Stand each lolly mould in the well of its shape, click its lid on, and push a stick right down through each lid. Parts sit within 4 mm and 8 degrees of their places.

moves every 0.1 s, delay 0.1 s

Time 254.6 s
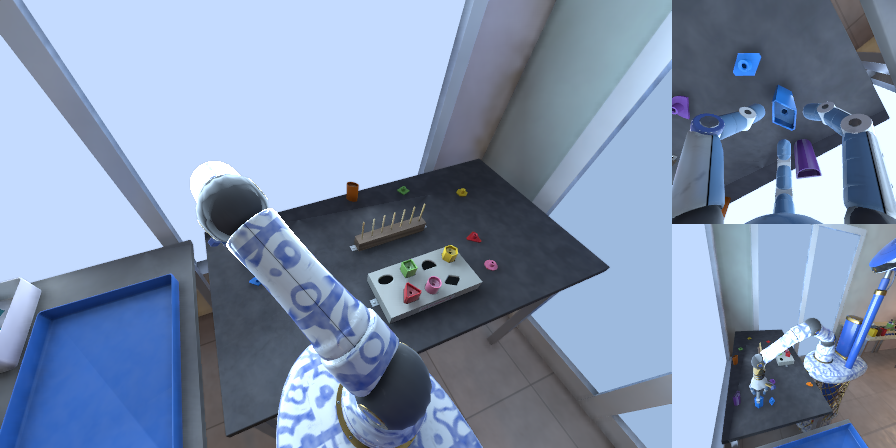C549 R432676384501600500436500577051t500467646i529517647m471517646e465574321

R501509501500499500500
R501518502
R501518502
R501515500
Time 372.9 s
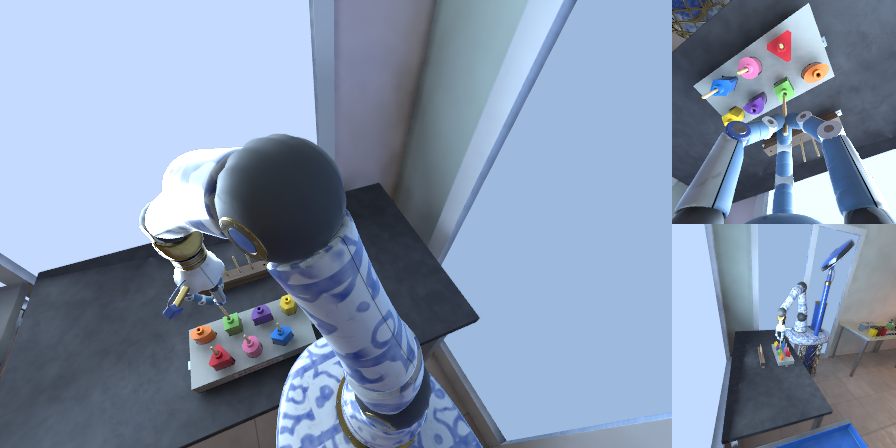C549 R435649325499600496422502563000t500492646i509505647m494504646e491540291

R500507499e494502499
hold
hold
R500501501
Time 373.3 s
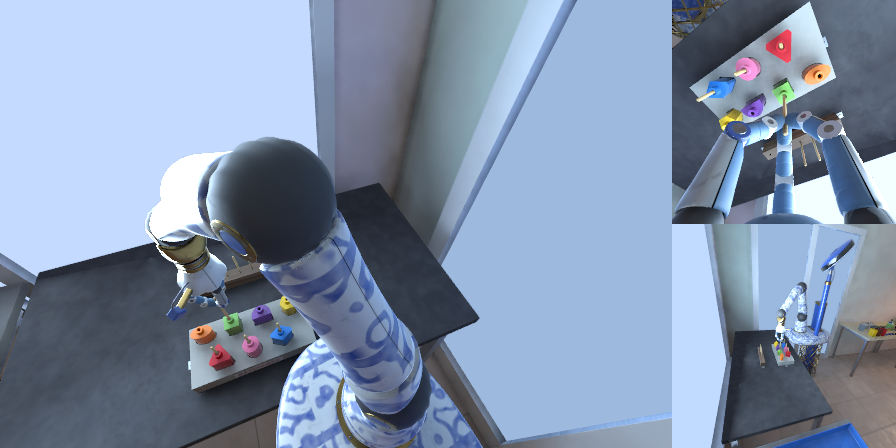C549 R435651325499600496422502563000t500492646i509505647m494504646e490541290

R500502501
R500511500
R500521500
R500528500
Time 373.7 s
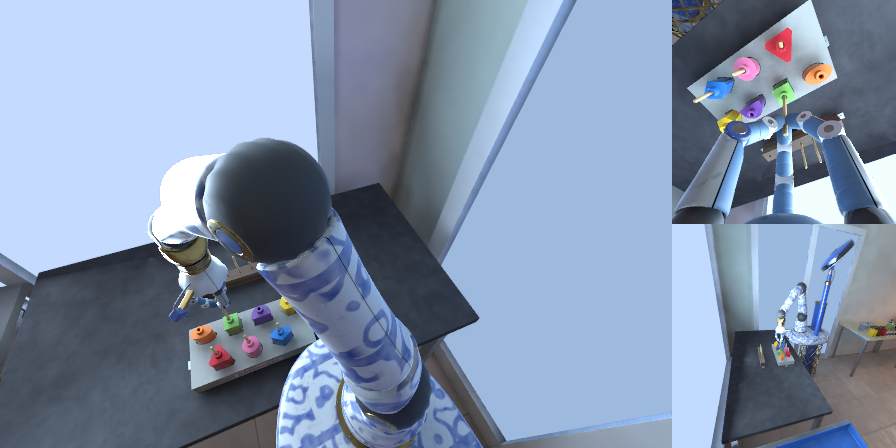C549 R435656325499600496422502563000t500493646i509505646m494504646e487542292

R500531500
R500530500
R500526500
R500520500
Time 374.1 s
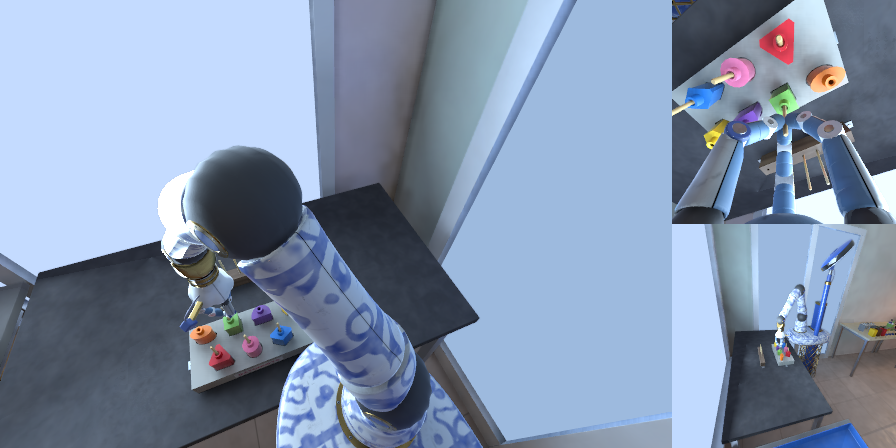C549 R435668325499600496422502563000t500493646i509505646m494504646e481546295

R500514500
R501508500
hold
Rt500507496m509496495
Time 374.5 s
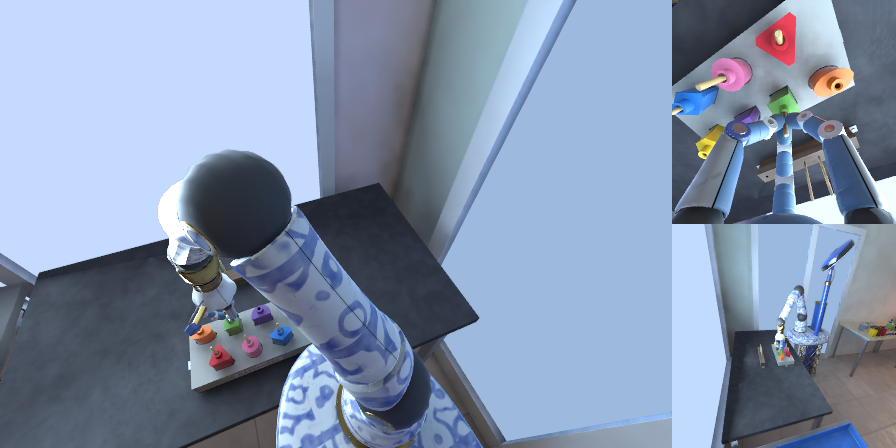C549 R435670326499600496422501563000t500493646i509505646m495504645e479547296

hold
Rt500505497i491494495m507497497
R500502499t500502499i497498498m502499499
R500500499t500499500i501500500m499500500
R500500500t500499500i501501500m499501500
Rt500498500i501501500m499501500
Rt500498500i502501500m498501500
R500498500t500494500i505503500m495503500
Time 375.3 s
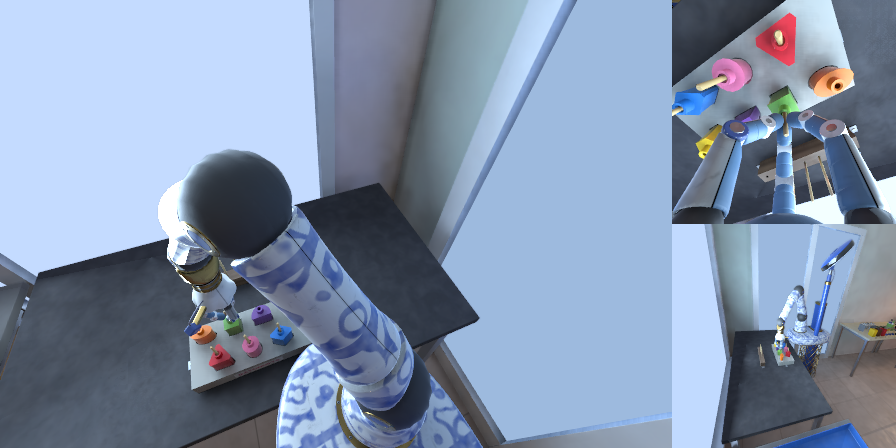C549 R435670325499600496422502563005t500490646i511506647m493505646e480547296

R500487500t500492500i506504500m492504500
R500476503500498500500i504502500
R502477521500489500500i502501500m495503501
R502485540501478500500t500498501
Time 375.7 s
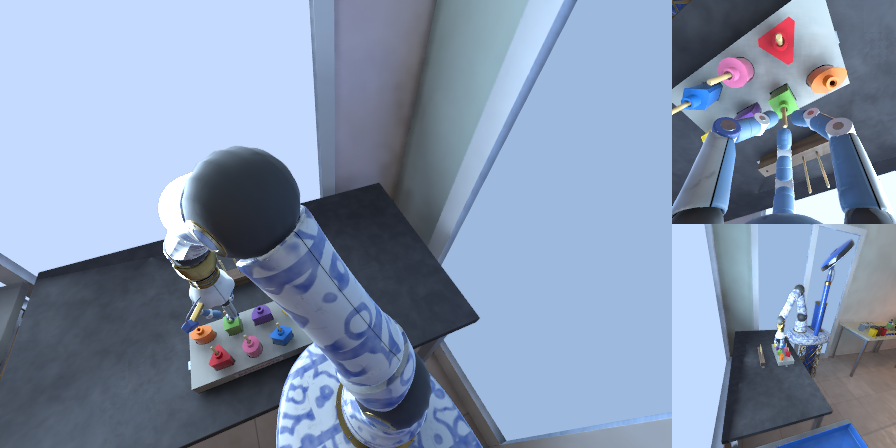C549 R435663327499600496420502560019t500482646i516509647m486508646e484545296

R502494548501470500500
R502499547501465501500
R502501544502464501500
R502503545502464500500
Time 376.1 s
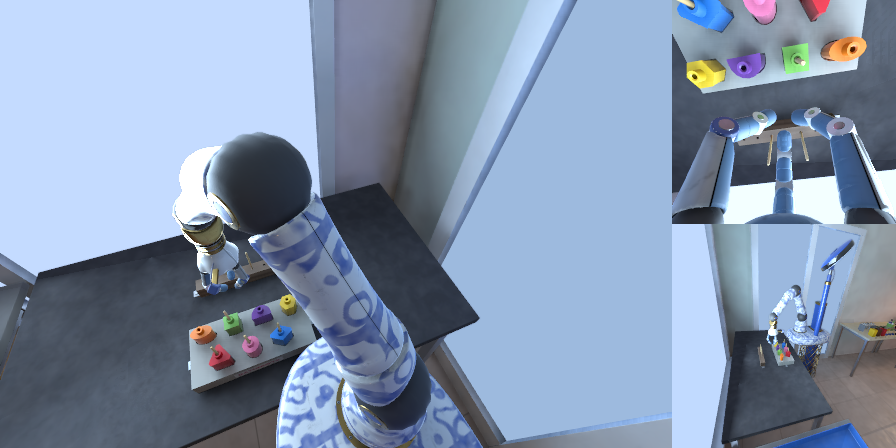C549 R436661347500600497401501517022t500481647i516509646m484510647e484549307

R502505545502466500500
R502506546502470501500
R502506537502480501500
R501506525501489500500
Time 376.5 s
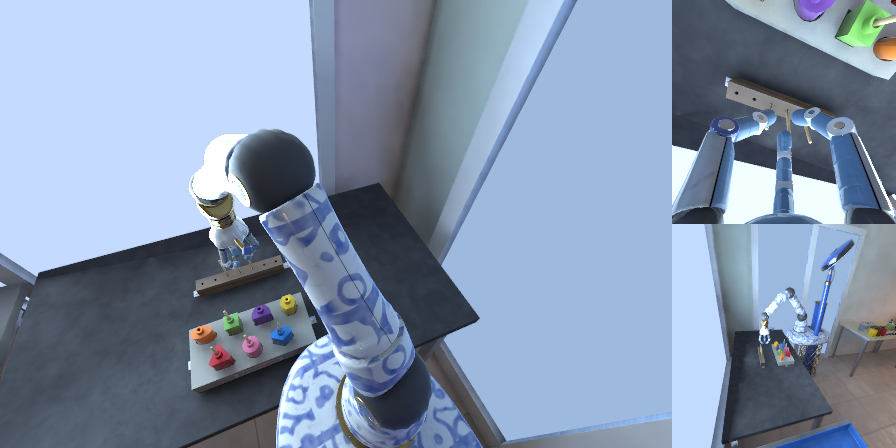C549 R437663367501600499405501470022t500481647i516509646m484510647e484556319

R501503513
R500501504
hold
hold
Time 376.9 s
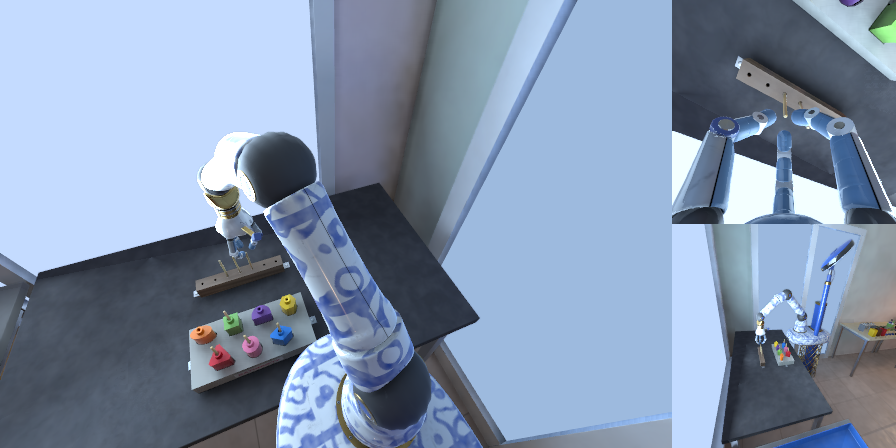C549 R438665372501600499407501464022t500481647i516509646m484510647e483558322

hold
R500510500e495504499
R499520499
R499522500
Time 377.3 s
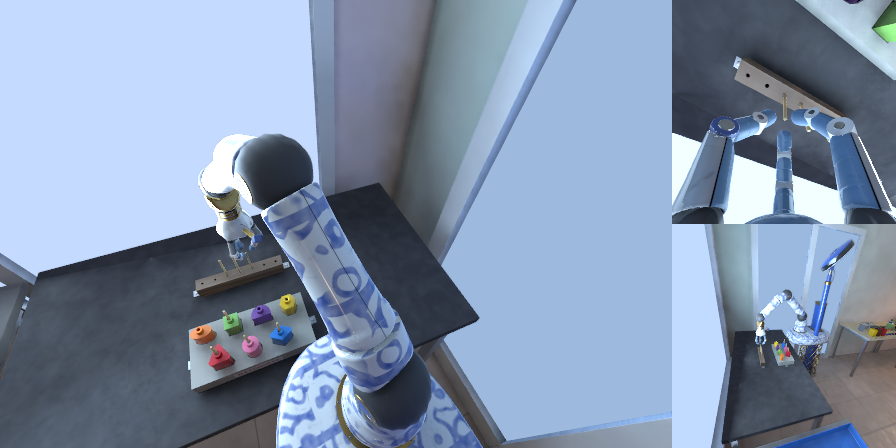C549 R437669372501600500407501464022t500481647i516509646m484510647e481560322

R500518500
R500510500
hold
hold
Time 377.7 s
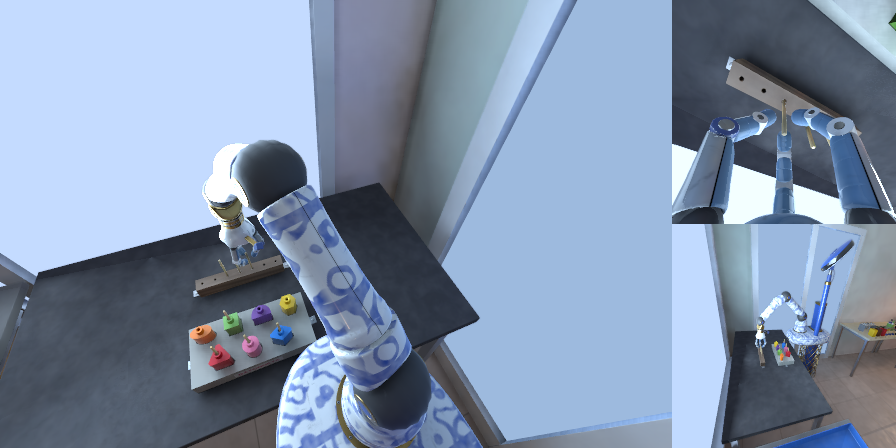C549 R437674372501600500407501464022t500481647i516509646m484510647e480562324

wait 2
Rt500504500i498499500m502498500
Rt500506500i496498500m504497500
Rt500506500m504497500
Rt500506500i496498500m505497500
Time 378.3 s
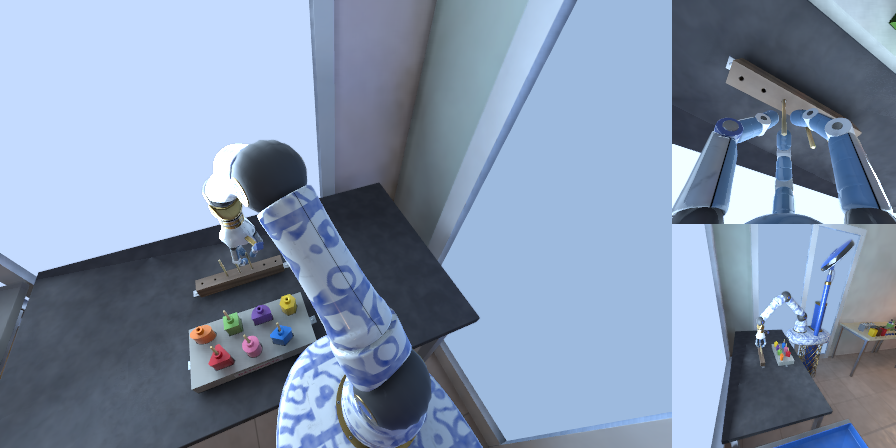C549 R437674372501600500407501464015t500485647i514508647m486508647e480562324

Rt500506500i496497500m505497500
Rt500506500i496497500m505497500
Rt500506500i495497500m505497500
Ri495498500m505497500
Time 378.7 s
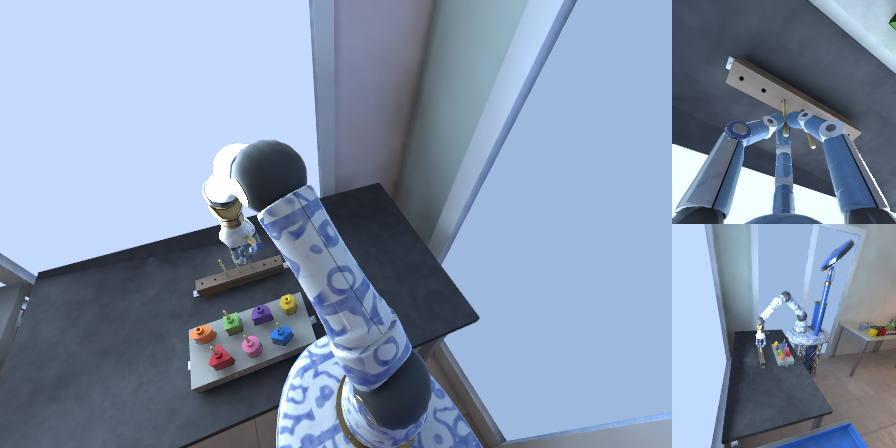C549 R437674372501600500407501464003t500493648i510505647m492505647e480562324

Rt500503497i496498497m504498497
Rt500506495i492496494m508495494
Rt500509494i488493492m512493491
Ri489494493m511494493
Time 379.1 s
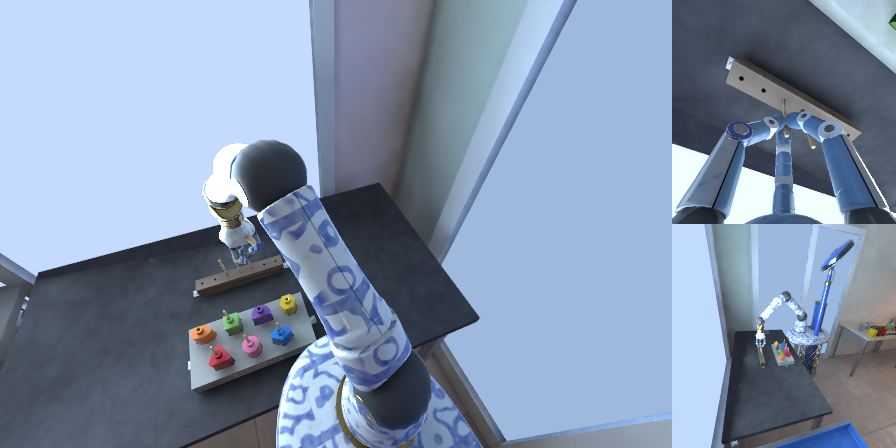C549 R437674372501600500407501464000t500494646i509505646m493503646e480562324

R501497500
R501486500m511495494
R500474500
R500464499
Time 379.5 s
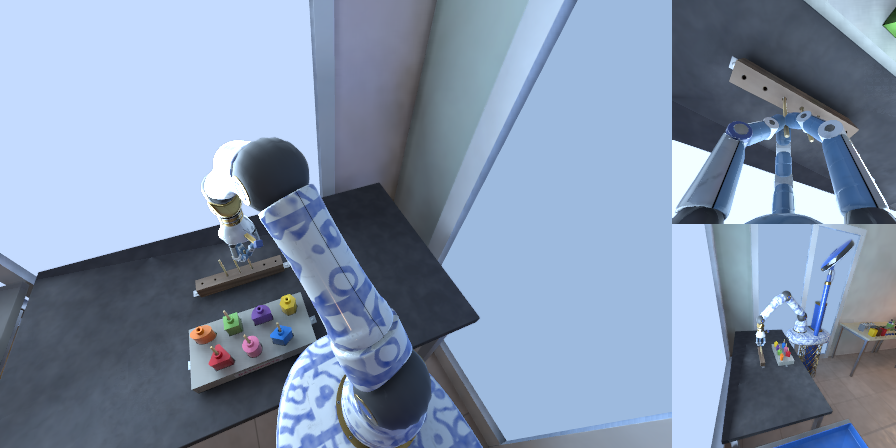C549 R437670372501600500407501464000t500494646i509505646m493503646e481561323

R502460496
R509466478500499500500
R517474457
R522479446
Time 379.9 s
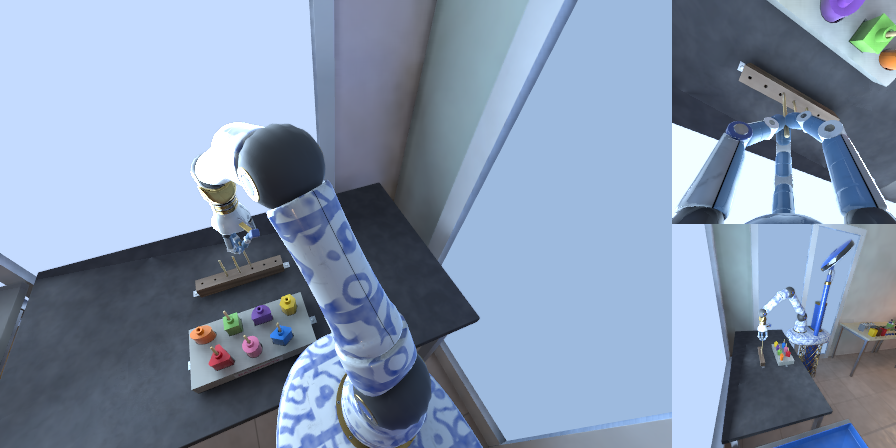C549 R441653362500600500407500463000t500494646i509505646m493503646e489548311

R523482443
R522486445
R521490448
R516496460
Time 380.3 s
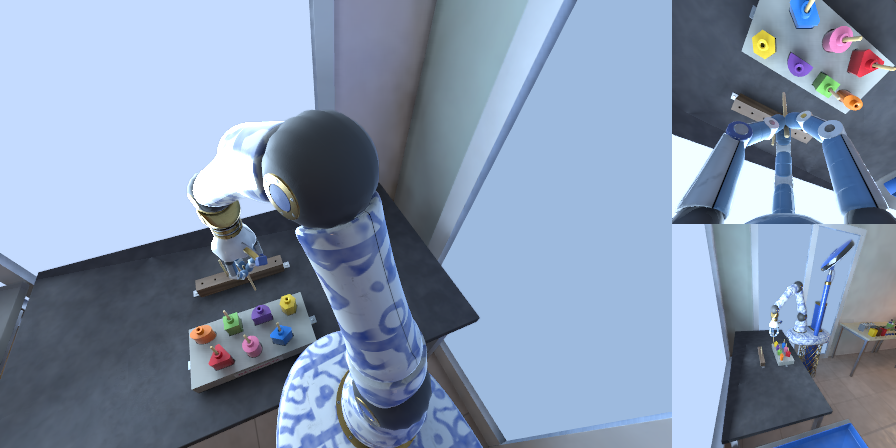C549 R450647338500600501407500463000t500494646i509505646m493503646e501538295

R510501473
R505502487m512496493
R502501496
hold
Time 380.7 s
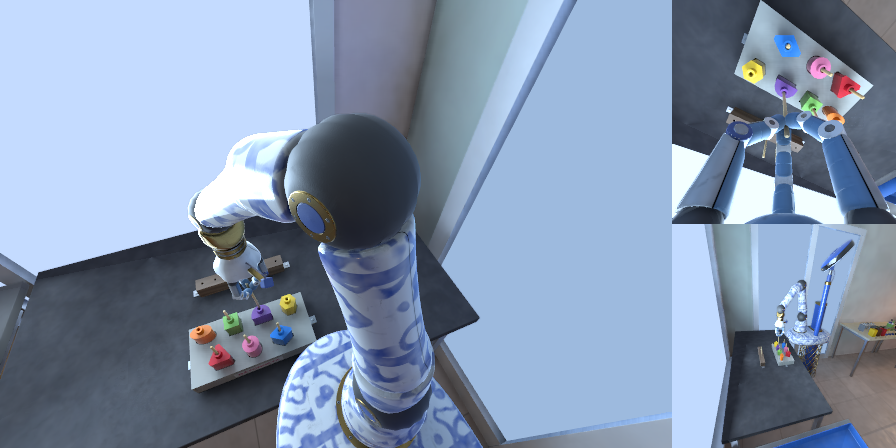C549 R453647331500600500407500464000t500494646i509505646m493504646e505536290

hold
R500501502499500502500
R500502503499500503500
R501504502499500502500
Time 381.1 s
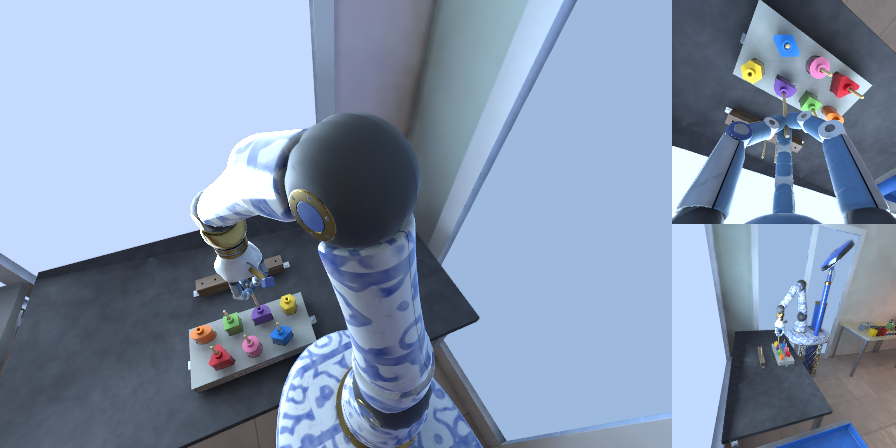C549 R453647331499600499407498464000t500494646i509505646m493504646e505536291

R500506500
R500508500
R500508500
R500505500
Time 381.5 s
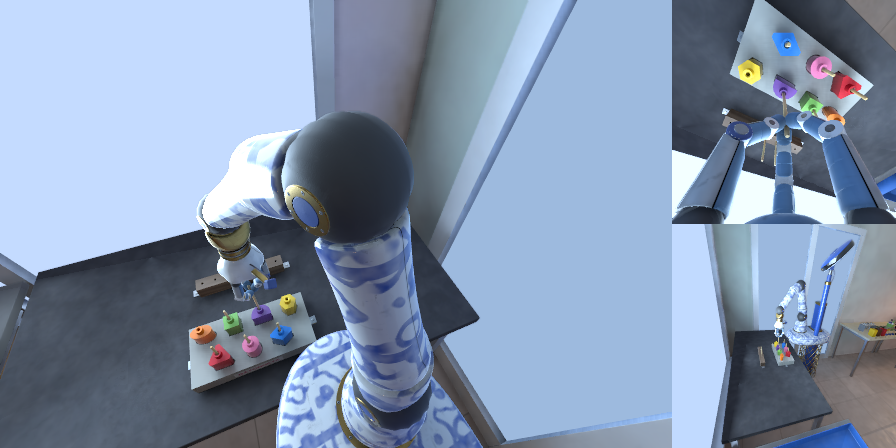C549 R453651332498600498407497463000t500494646i509505646m493504646e503537292

Rt500507497
hold
hold
R500511500
R500521500
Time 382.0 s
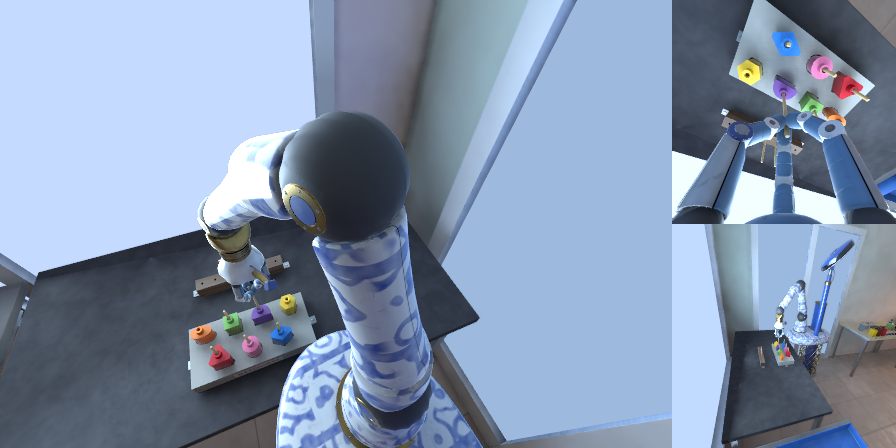C549 R453651332497600499407497463000t500494646i509505646m493504646e502537293

R500528501
R500531500
R501531500
R500527500
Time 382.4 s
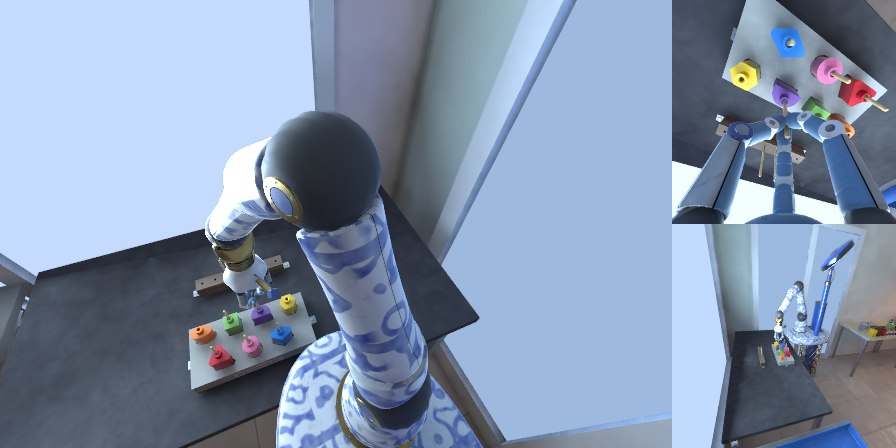C549 R453662332498600498407497463000t500494646i509505646m493504646e498540298

R500521500
R500515500
R500508500
hold
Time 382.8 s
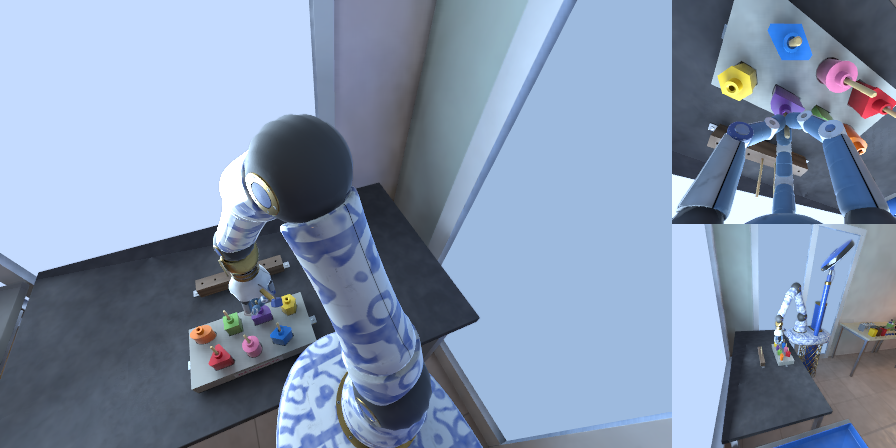C549 R453670332498600498407497464000t500494646i509505646m494504646e493543303

Rm511497495
hold
Rt500505497i491495495m508497496
R500502499t500502499i497498498m503499498
R500500499t500499500i501500500m499500500
Rt500499500i501501500
R500501500t500498500i501501500m499501500
Rt500498500i502501500m498501500
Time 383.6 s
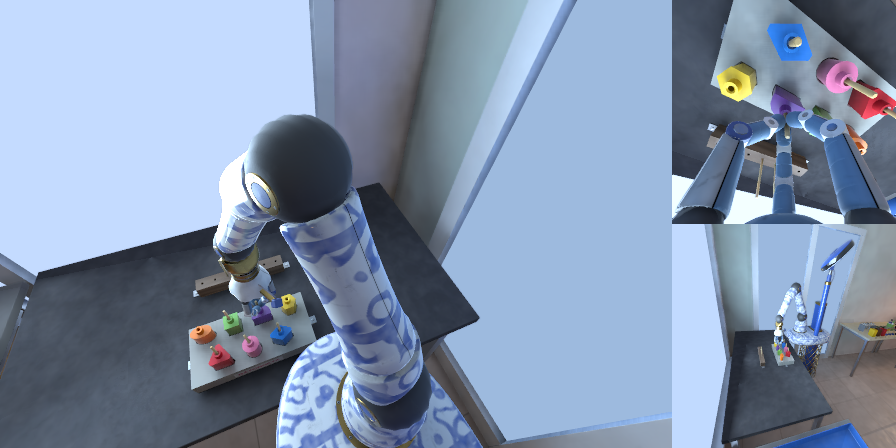C549 R453670332498600499407497464003t500493646i511505646m492504646e493543302

R500498500t500492500i505503500m495503500
R500486500t500489500i507505500m492505500
R498475502500502500500i505503500
R487472513500511500500i501501500
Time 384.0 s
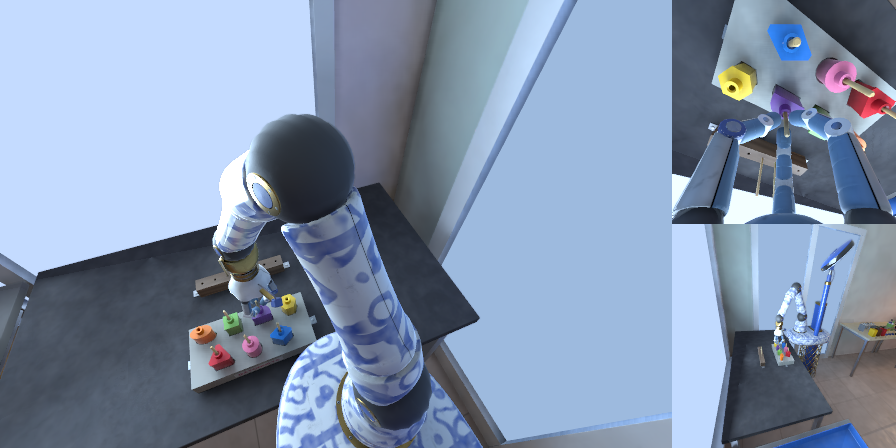C549 R453666332498600499407497464018t500484646i516509646m486508646e496541300

R474476526500522499500
R466488532499531498500
R465498534499535499500e468517514
R466504533500536499500e466520513
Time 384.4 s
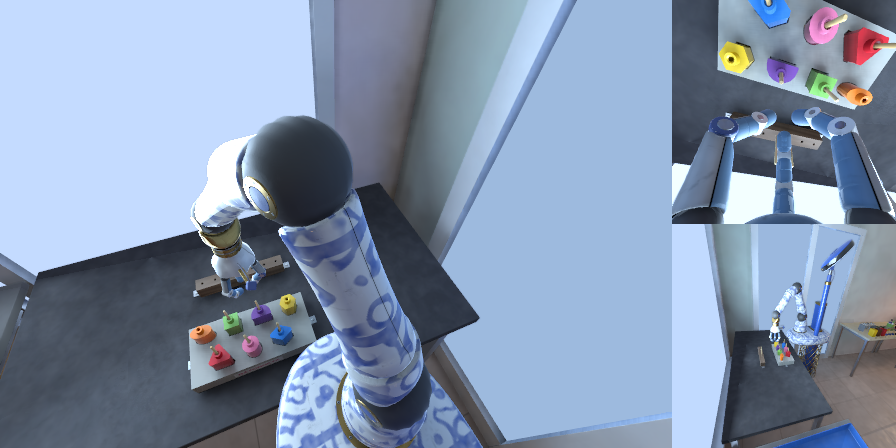C549 R442658343499600498400499500022t500481646i517509646m484510646e488545303

R466506533501536499500
R465509534501534499500
R465511534501530500500
R472511527501521500500
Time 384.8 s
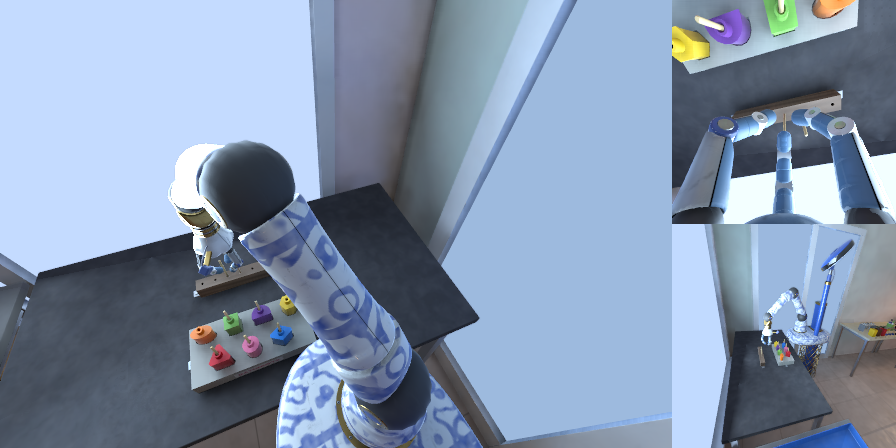C549 R427661358501600499413501550022t500481646i516509646m483510646e473558310

R481509519501511500500
R491505509501504501500
R498501503
hold
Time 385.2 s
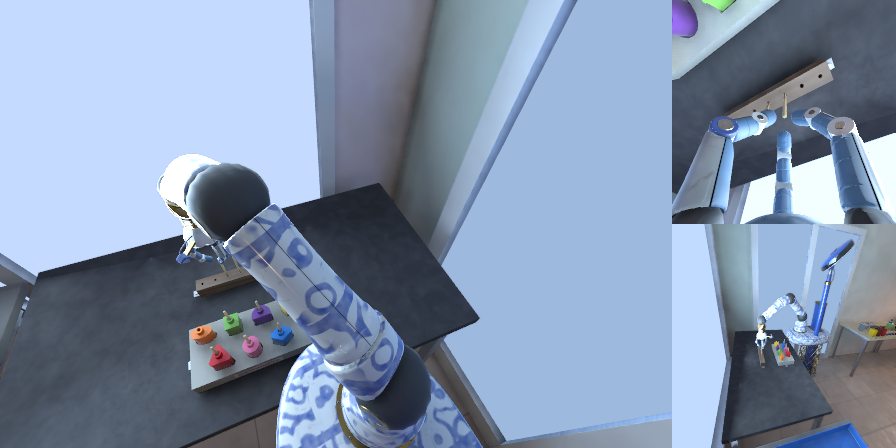C549 R420664365502600500422501562022t500481646i516509646m483510646e469564313

R500500500
R500502500
R501510500
R501519501
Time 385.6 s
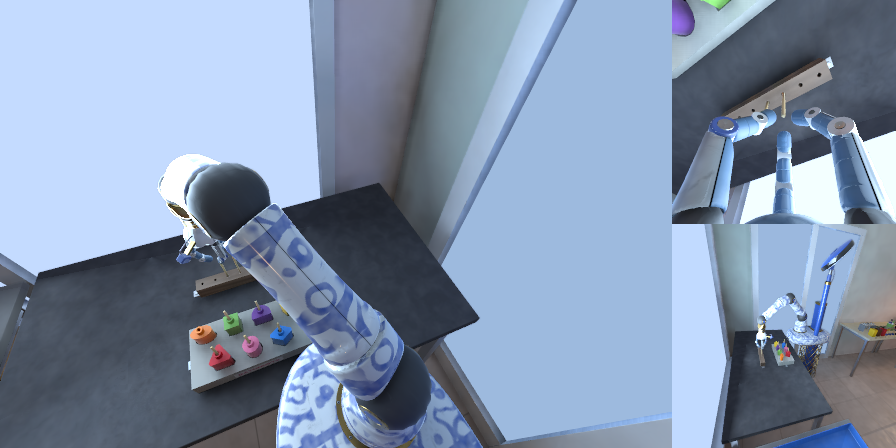C549 R420665365501600500422501562022t500481646i516509646m483510646e469564314

R500522501
R500518500
R501510500
R501503500
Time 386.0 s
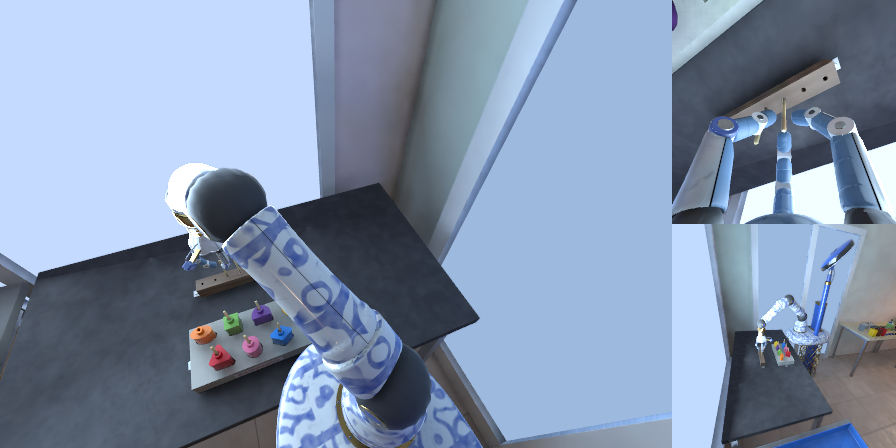C549 R420674365501600500422501562022t500481646i516509646m483510646e467567316

hold
hold
Rt500505500i497498500m503498500
hold
Rt500505500i497498500
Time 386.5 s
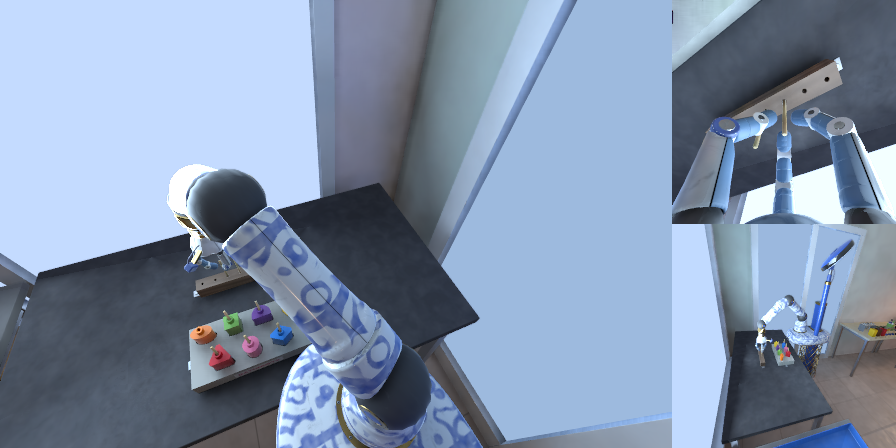C549 R420674365501600500422501562018t500483646i515508646m485509646e467567316

Rt500505500i497498500m503498500
Rt500505500i497498500m503498500
Rt500505500i496498500m503498500
Rt500505500i496498500m503498500
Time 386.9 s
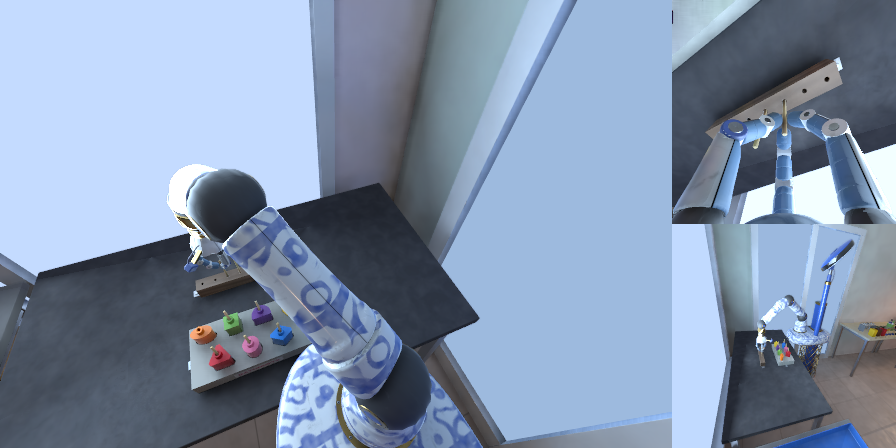C549 R420674365501600500422501562009t500490646i512506646m488507646e467567316

Rt500505500i496498500m503498500
Rt500504500i496498500m504498500
Rt500499500i500501500m504498500
Rt500503498i497498498m502499498
Rt500507496i492496495m506497496
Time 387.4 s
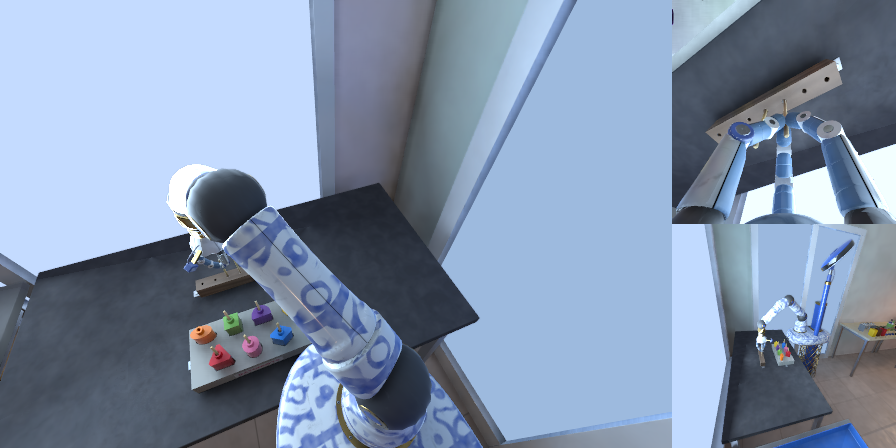C549 R420674365501600500422501562003t500493647i509505647m491505647e467567316

Rt500508496i491495495m506496495
hold
R500494500t500506497
R500483500i493496496
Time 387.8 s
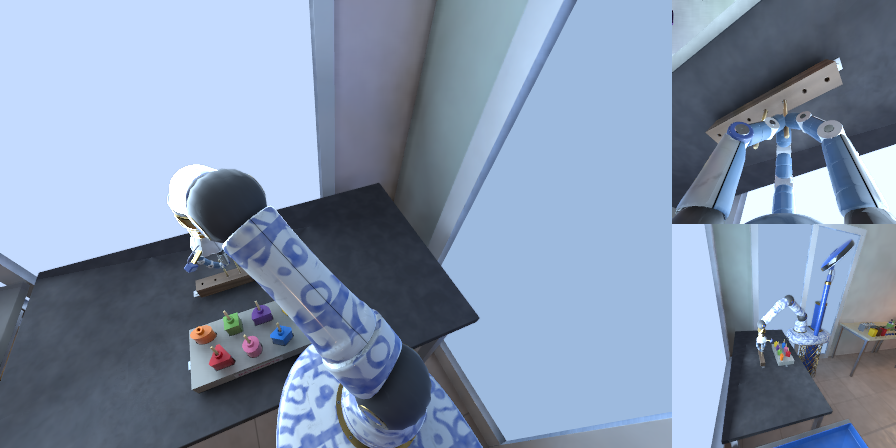C549 R420674365501600500422501562001t500494646i508504646m491505646e467567315

R500472500m507497497
R500464500
R500465491
R499471475
